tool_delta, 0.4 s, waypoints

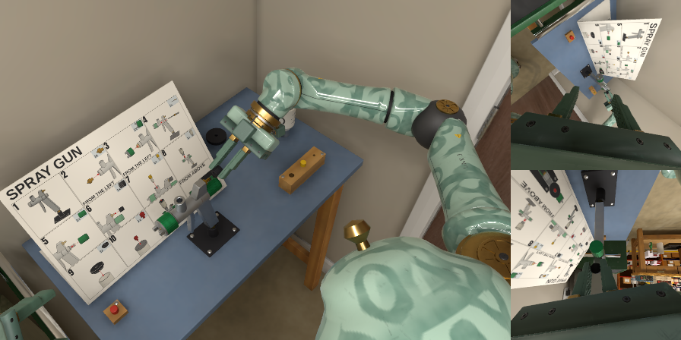R -75 693 562, -64 60 -48, 71 23 -66, 17. L -274 580 210, 17 64 75, -18 -73 66, 60. Base. Camera 905, 0 78 63, 100 0 0

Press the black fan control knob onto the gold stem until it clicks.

R500501513500500500483 L500500500 B500500500
